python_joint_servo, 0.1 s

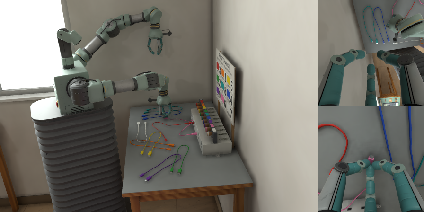R joints 90 1 -112 64 121 -81 53, 569 28 24, 3 2 -100, 85 53 3, 0, tips 0 -11 144, 5 7 143, -4 0 140. L joints 129 10 -132 43 -84 122 -110, 600 178 407, 0 0 -100, 0 -100 0, 30, tips 0 23 147, 20 -11 147, -20 -11 147. Torso joints 323. Camera -118 -1737 902, 32 86 -39, 93 -37 -7
right.servo_j([1.565, 0.013, -1.959, 1.118, 2.117, -1.406, 0.923])
right.gripper.move(0.000)
right.move_thumb(0.000, -0.011, 0.144)
right.move_index(0.005, 0.007, 0.143)
right.move_middle(-0.004, 0.000, 0.140)
left.servo_j([2.257, 0.182, -2.306, 0.759, -1.458, 2.134, -1.923])
left.gripper.move(0.030)
left.move_thumb(0.000, 0.023, 0.147)
left.move_index(0.020, -0.011, 0.147)
left.move_middle(-0.020, -0.011, 0.147)
torso.move(0.323)

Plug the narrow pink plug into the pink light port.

right.servo_j([1.549, -0.002, -1.963, 1.099, 2.107, -1.397, 0.933])
right.move_thumb(0.000, -0.011, 0.143)
right.move_index(0.006, 0.004, 0.141)
right.move_middle(-0.006, 0.003, 0.141)
left.servo_j([2.256, 0.181, -2.306, 0.758, -1.458, 2.134, -1.923])
left.gripper.move(0.031)
left.move_index(0.020, -0.012, 0.147)
left.move_middle(-0.020, -0.012, 0.147)
